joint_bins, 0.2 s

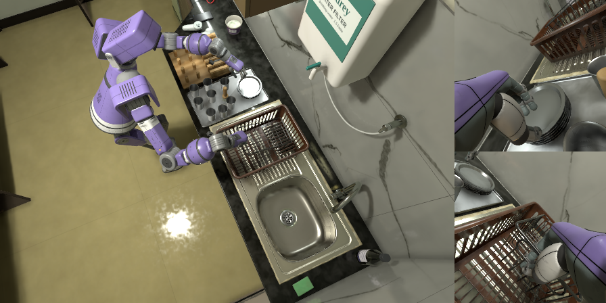R joints 29 49 35 102 62 -88 -27, 444 -497 1003, 12 -8 -99, 96 26 10, 0, tips 19 48 122, 24 54 127, 5 40 120, -10 44 55. L joints 80 10 -53 74 51 -55 -4, 621 -85 941, 15 -17 -97, -63 74 -23, 27, tips 15 -26 125, 24 -68 126, 6 -68 125, -10 -40 66. Torso joints 447. Base. Camera 203 -968 2293, 12 33 -94, 92 -39 -2

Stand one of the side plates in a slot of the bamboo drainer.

120 119 127 125 123 139 120 0 128 128 128 128 128 128 128 128 128 128 128 128 128 128 128 128 128 128 128 72 128 128 128 128 128 128 128 128 128 128 128 128 128 128 128 128
